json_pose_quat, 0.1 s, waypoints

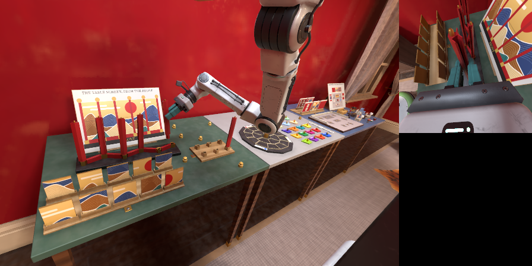R 720 129 211, 4 79 -61, 100 -5 0, 17. Base. Camera -22 456 570, 72 -51 -47, -52 -85 13
{"arm": {"position": [0.720, 0.129, 0.211], "rotation": [0.305, -0.648, -0.619, -0.322], "gripper": 0.017}, "base": [0.000, 0.000, 0.000]}

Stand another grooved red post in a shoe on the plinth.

{"arm": {"position": [0.721, 0.160, 0.175], "rotation": [0.282, -0.713, -0.492, -0.412], "gripper": 0.000}}
